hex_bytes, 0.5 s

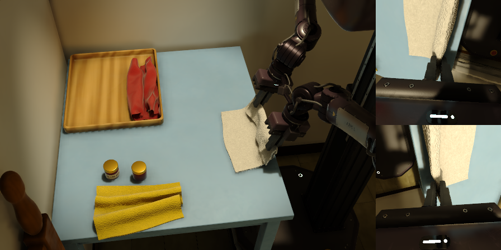R 227 972 943, -33 94 -4, -94 -34 -11, 6. L 246 971 767, -32 95 -4, 93 32 17, 7. Base. Camera 1039, 0 75 66, 100 0 0

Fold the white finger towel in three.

80396682AB437FF7EBF0F8196B08244E97E189FF11800800800
